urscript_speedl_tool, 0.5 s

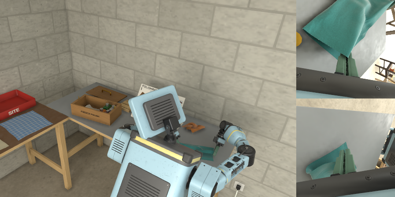R 523 1093 1253, -33 86 -39, -22 -48 -85, 2. L 287 1097 1312, 52 76 -39, 30 -58 -75, 2. Base. Camera 1137, 3 48 88, 100 -6 0

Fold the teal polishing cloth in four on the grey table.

speedl(in_tool([0.008, 0.025, 0.042, -0.15, 0.01, 0.04]), a=5) # right
rq_move(249) # right
speedl(in_tool([-0.038, 0.014, 0.028, -0.01, -0.05, 0.00]), a=5) # left
rq_move(248) # left
set_base([0.000, 0.000, 0.000])
